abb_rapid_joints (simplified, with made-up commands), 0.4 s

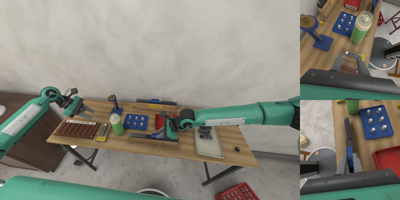R joints 86 35 -113 117 -101 33 -8, 452 -1 104, 0 59 -81, 100 1 0, 17. L joints 8 63 -3 104 -79 84 -64, 501 404 167, 11 -63 -77, -98 -18 0, 38. Torso joints 684. Base. Camera 137 11 679, 71 8 -70, 11 -99 0
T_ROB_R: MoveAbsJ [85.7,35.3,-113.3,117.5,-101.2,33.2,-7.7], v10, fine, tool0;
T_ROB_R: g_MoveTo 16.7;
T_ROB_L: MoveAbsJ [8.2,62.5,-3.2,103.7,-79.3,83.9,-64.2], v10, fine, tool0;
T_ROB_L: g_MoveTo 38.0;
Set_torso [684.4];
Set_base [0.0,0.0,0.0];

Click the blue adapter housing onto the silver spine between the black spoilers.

T_ROB_R: MoveAbsJ [85.1,33.3,-112.8,116.3,-102.2,33.3,-6.1], v30, fine, tool0;
T_ROB_R: g_MoveTo 0.0;
T_ROB_L: MoveAbsJ [8.2,62.5,-3.2,103.6,-79.3,84.0,-64.3], v10, fine, tool0;
